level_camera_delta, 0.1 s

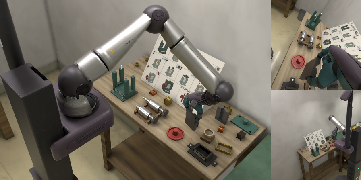R 240 900 897, 0 100 1, -48 -1 88, 36, tips 15 13 124, 15 82 125, 6 45 62, -10 42 56, -22 41 51. Base. Camera 1085, 0 65 76, 100 0 0

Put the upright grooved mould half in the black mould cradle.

R537535449499478499485t501520497i502481498m500499501r500500500l500500500 B500500500
